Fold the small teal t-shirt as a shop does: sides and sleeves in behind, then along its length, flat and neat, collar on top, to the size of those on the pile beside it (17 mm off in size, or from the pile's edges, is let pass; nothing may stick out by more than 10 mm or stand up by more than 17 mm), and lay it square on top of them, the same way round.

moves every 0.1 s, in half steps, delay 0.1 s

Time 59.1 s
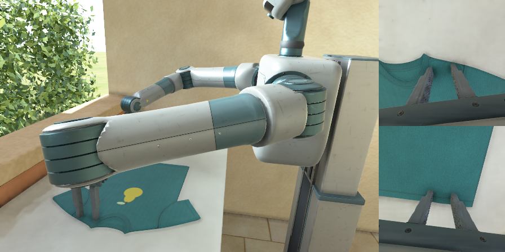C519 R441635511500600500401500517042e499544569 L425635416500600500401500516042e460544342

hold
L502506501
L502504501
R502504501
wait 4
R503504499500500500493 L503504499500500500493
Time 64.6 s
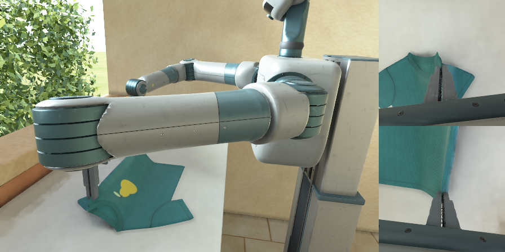C519 R448615510500600500401500516004e503534574 L431615414499600500401499516003e462533336

R539452495 L538454493
R539454495 L539456493
R539458493 L539456493
R539460493 L541460494
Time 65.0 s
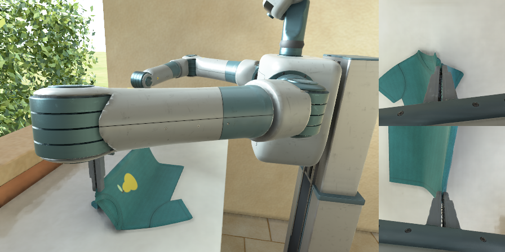C519 R453608509500600500401500516004e505530577 L437608413499600500401499516003e463528333

R542464493 L542462493
R544466494 L542466493
R544468494 L542468493
R542470493 L542470493
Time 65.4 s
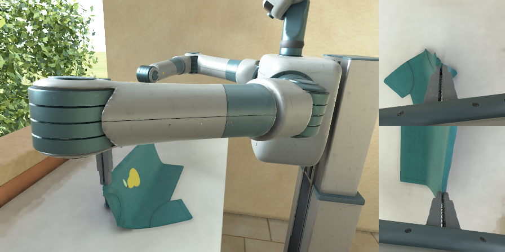C519 R460602508500600500401500516004e507527579 L443601412499600500401499516003e465525330

R541472494 L542472493
R539476493 L539476493
R539478495 L538480493
R534482495 L535482493
